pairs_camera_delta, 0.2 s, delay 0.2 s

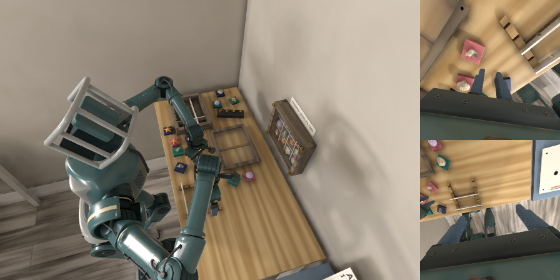R -4 203 935, 0 62 78, 28 75 -60, 110. L -63 98 1325, 0 62 78, -67 58 -46, 24. Base. Camera 1180, 0 -62 -78

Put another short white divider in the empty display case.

R: position x=+0 y=+0 z=+0 rotation rx=+0.1 ry=+0.0 rz=+0.0 | L: position x=+11 y=+89 z=-68 rotation rx=-0.4 ry=+12.5 rz=+15.9 | base forward=+0 left=+0 turn_left=+0.0
